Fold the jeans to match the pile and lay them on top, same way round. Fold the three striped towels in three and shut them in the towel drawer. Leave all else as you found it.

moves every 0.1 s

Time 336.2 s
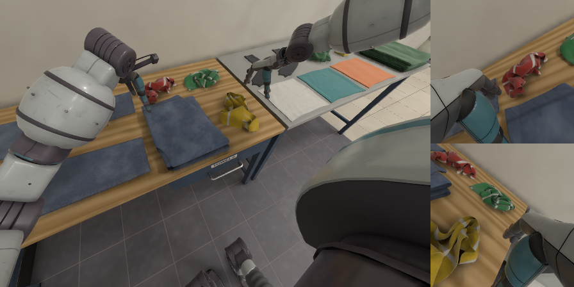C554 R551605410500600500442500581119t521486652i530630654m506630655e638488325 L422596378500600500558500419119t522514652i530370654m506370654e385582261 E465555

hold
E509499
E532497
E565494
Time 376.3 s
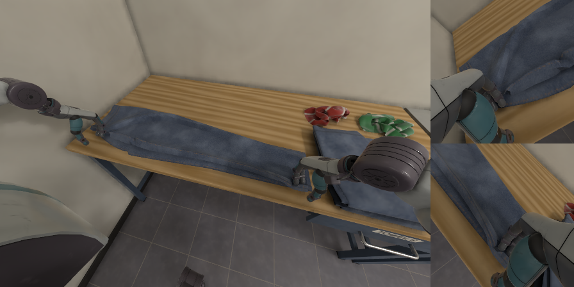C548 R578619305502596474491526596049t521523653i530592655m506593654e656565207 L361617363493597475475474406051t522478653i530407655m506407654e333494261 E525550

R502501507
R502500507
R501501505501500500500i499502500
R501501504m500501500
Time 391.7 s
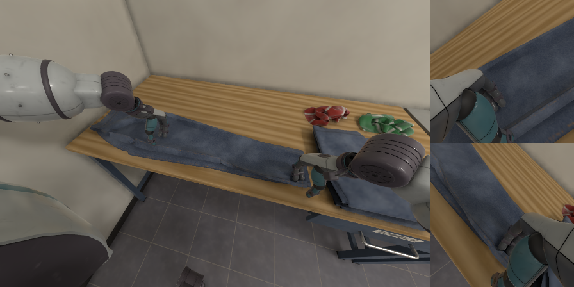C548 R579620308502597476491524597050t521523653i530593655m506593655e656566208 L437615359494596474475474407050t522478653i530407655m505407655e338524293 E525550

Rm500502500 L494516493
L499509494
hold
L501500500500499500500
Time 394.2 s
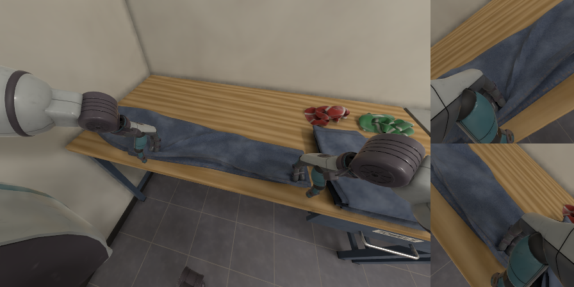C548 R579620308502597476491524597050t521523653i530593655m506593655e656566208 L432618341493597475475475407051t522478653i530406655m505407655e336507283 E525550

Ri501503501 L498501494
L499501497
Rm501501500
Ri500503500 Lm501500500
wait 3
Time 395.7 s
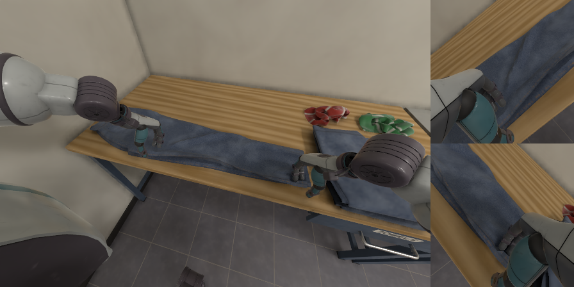C548 R579620308502597476491524597050t521523653i530593654m506594654e656566208 L438609341490596475464474410051t522478653i530407655m505407655e336506283 E525550

L532497505500507500500
Rm500501501 L537497505500507500500
L540498504500507500500
L542499503500507500500
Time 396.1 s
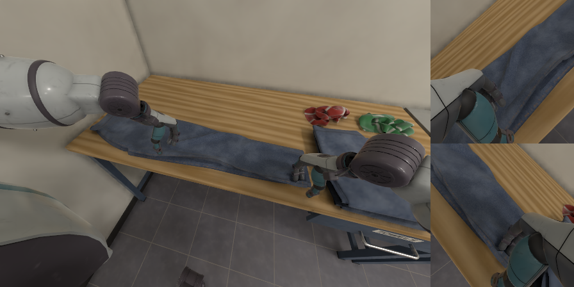C548 R579620308502597476491524597050t521523653i530593654m506593655e656566208 L454607343488596477455474414051t522478653i530407655m505407655e339528295 E525550

L543500503500507500500
L543500502500507500500e532573535
L541500501500507501500e536561534
L539501500500507501500
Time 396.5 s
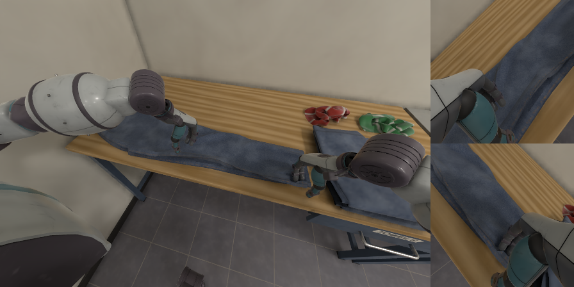C548 R579620308502597476491524597050t521523653i530593654m506593655e656566208 L469607343486596477448473419051t522478653i530407655m505407655e351558309 E525550

Rm500501500 L537503499499506501500
L536507498499505501500
L536511498499505501500
L531515498499505501500
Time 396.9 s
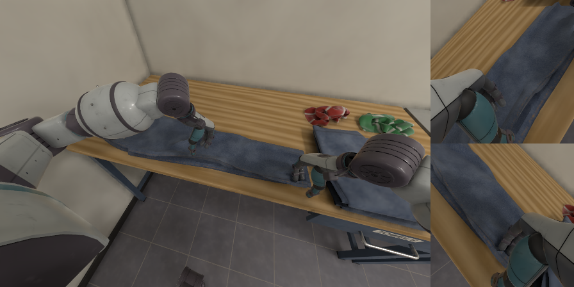C548 R579620308502597476491524597050t521523653i530593654m506593654e656566208 L486611343482596477441471424051t522478653i530407655m505407655e367576320 E525550

L524517498499504501500
Ri500503501 L514517495
L506515493500501500500
L502509495
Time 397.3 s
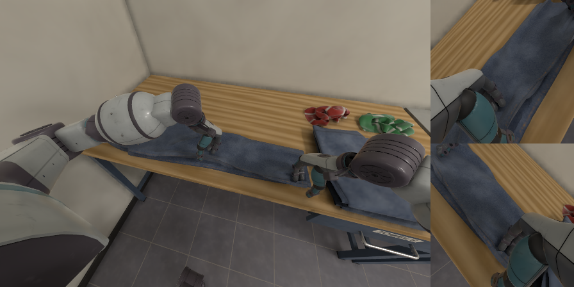C548 R579620308502597476491524597050t521523653i530593655m506593654e656566208 L491617340481595477439470426051t522478653i530407655m505407655e374583323 E525550

hold
hold
hold
L499501498
L499501496
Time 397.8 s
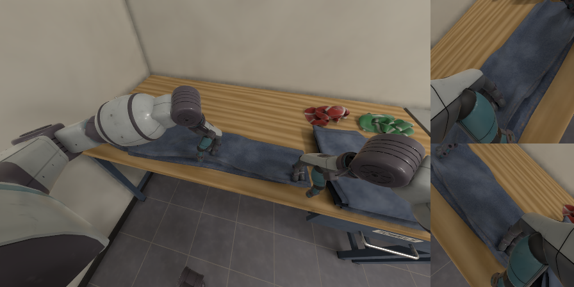C548 R579620308502597476491524597050t521523653i530593655m506593654e656566208 L491618340481595477439470426051t522478653i530407655m505407655e374584322 E525550

L498500494
L498500492
Rm500502501 L498501490499500500500
L498501490
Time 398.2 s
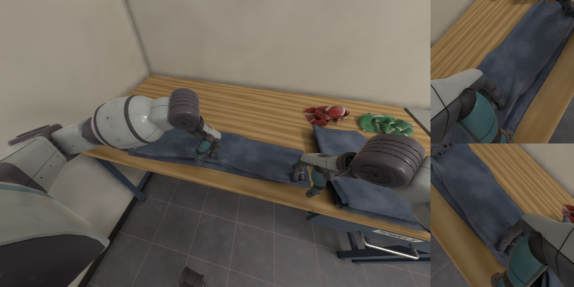C548 R579620308502597476491524597050t521523653i530593655m506593655e656566208 L491618336481595477439470426051t522478653i530407655m505407655e373583321 E525550

L498500491499500501500
L498500491
Ri501503500 L498500491499500501500
L498501490498500501500
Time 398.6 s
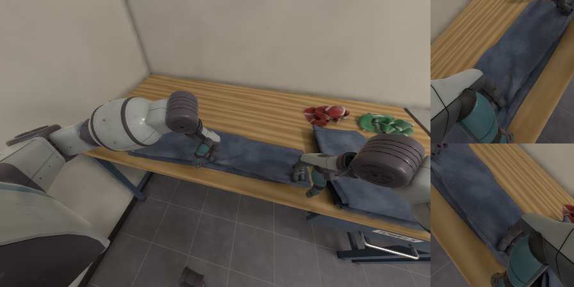C548 R579620308502597476491524597050t521523653i530593655m506593655e656566208 L489617332480595476440468427051t522478653i530406655m505407655e372583321 E525550

L498500490
L498500491499500501500i500501500
L498500494499500501500
Rm500501500 L499500495499500501500
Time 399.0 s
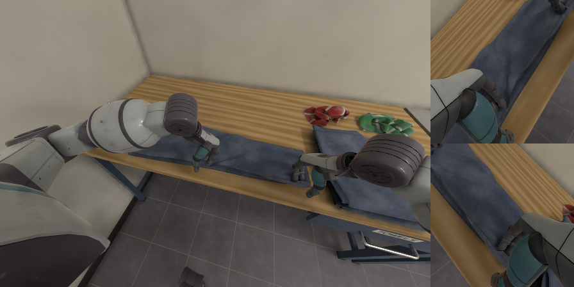C548 R579620308502597476491524597050t521523653i530593655m506593655e656566208 L488617329479594474440467427050t522478653i530407655m505407655e372584320 E525550

R500503500i500503500
hold
R500504499
hold
R500502499 L500499500
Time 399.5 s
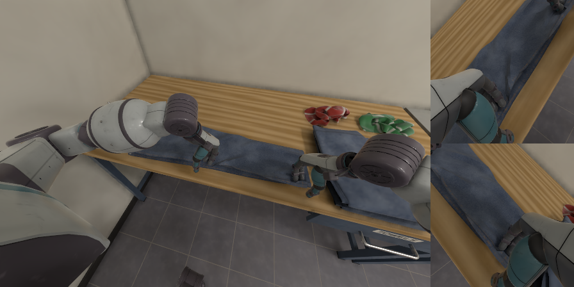C548 R579620308502597476491524597050t521523653i530593654m506593654e656566208 L488617328479594474440466427050t522478653i530407655m505407655e372584321 E525550

R501495500 L500492501
R501487500499499500500i500503501 L499484503501501499500
R502478501499497500500 L498476505
R502473502500496500500i500498500m500499500 L496472507502501498500
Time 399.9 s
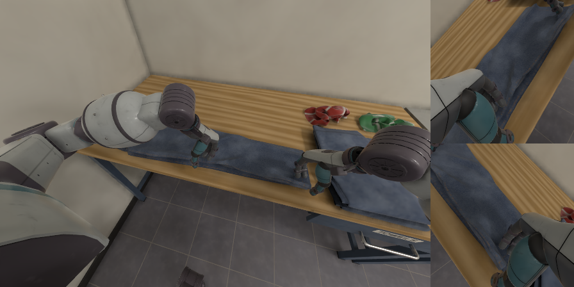C548 R580613308503597475488525596052t521523653i530596655m506594655e656564209 L488610329480595475439468428050t522478653i530407655m505407655e372581322 E525550

R504476504501495500500 L495474510502502498500e493481504
R506482504502493501500i500497500 L495478511502504498500e489483501
R508484505503492501500 L494480513502505497500
R510485506503492501500i500499500 L493480515502505497500
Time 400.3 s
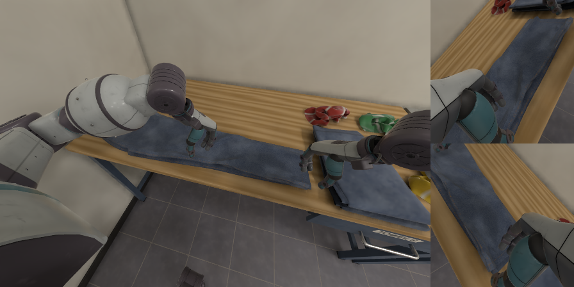C548 R582605310504598479478521595050t521523653i530593655m506593655e657560208 L485600335482596480434473430050t522478653i530407655m505407655e368574322 E525550

R511486507502493502500 L492481517502505497500
R513487509502493502500 L491482518502505497500
R514488511503492501500 L490483520502505497500
R516489511503492501500 L489483522502505497500
